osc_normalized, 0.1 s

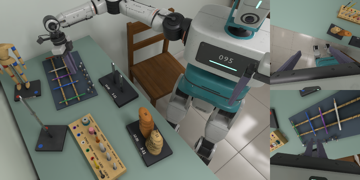R 299 -655 99, 5 24 -97, -89 -44 -15, 16. L 349 128 417, 0 0 -100, 0 -100 0, 128. Base. Camera 761 -12 884, -52 -31 -80, -51 86 0

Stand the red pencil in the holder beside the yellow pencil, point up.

[-0.084, -0.122, -0.010, -0.065, -0.026, 0.066, 0.75, 0.000, 0.000, 0.000, 0.000, 0.000, 0.000, -1.00, 0.000, 0.000, 0.000]
